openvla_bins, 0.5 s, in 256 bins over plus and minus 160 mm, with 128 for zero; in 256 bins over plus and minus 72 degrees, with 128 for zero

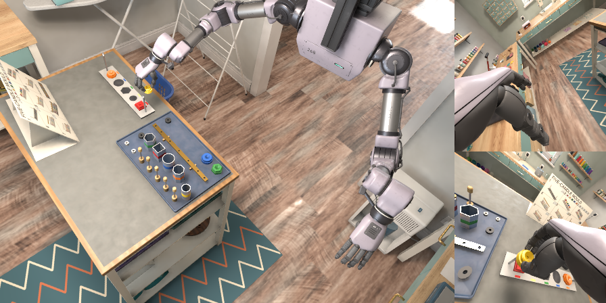R -361 -291 1530, -9 57 82, -89 33 -33, 24, tips 15 27 124, 22 65 126, 5 66 126, -12 43 56, -28 40 51. L 383 290 1062, -9 57 82, 61 -62 49, 96, tips 15 12 123, 26 -105 124, 5 -106 125, -16 -106 122, -40 -102 103. Base. Camera 1292, 9 -57 -82

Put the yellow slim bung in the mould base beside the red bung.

75 93 148 125 149 158 24 128 128 128 128 128 128 128 128 128 128 128 128 128 128 128 128 128 128 128 128 128 255 128 128 128 128 128 128 128 128 128 128 128 128 128 128 128 128 128 128
